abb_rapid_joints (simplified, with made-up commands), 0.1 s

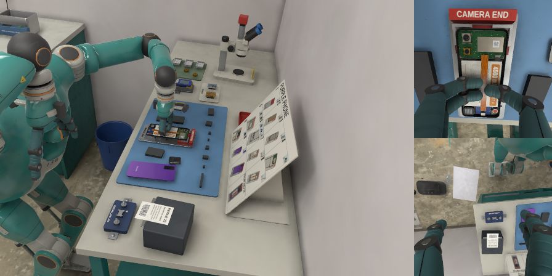R joints 142 95 -61 125 136 -112 -16, 307 -251 275, 0 0 -100, 0 100 0, 126, tips 0 -75 146, 12 74 147, -12 74 147. L joints 100 74 -61 120 -87 94 -19, 449 205 30, 0 3 -100, 2 -100 -3, 1, tips 0 11 129, 12 -8 130, -12 -7 130. Torso joints 361. Base. Camera 694 -777 782, -7 79 -60, 98 15 9
T_ROB_R: MoveAbsJ [141.8,94.8,-61.2,125.2,136.4,-112.0,-16.0], v10, fine, tool0;
T_ROB_R: g_MoveTo 126.1;
T_ROB_R: Set_thumb [0.0,-74.9,145.6];
T_ROB_R: Set_index [11.5,73.6,146.7];
T_ROB_R: Set_middle [-11.5,73.6,146.7];
T_ROB_L: MoveAbsJ [99.6,74.0,-61.1,120.2,-86.8,94.2,-19.2], v10, fine, tool0;
T_ROB_L: g_MoveTo 1.2;
T_ROB_L: Set_thumb [0.0,10.6,128.6];
T_ROB_L: Set_index [11.5,-8.0,130.0];
T_ROB_L: Set_middle [-11.5,-7.3,130.1];
Set_torso [361.2];
Set_base [0.0,0.0,0.0];

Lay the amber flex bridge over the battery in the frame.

T_ROB_L: MoveAbsJ [99.5,74.0,-61.2,120.1,-86.9,94.1,-19.2], v10, fine, tool0;
T_ROB_L: g_MoveTo 1.5;
T_ROB_L: Set_thumb [0.0,11.6,128.6];
T_ROB_L: Set_index [11.5,-10.0,130.0];
T_ROB_L: Set_middle [-11.5,-9.3,130.1];
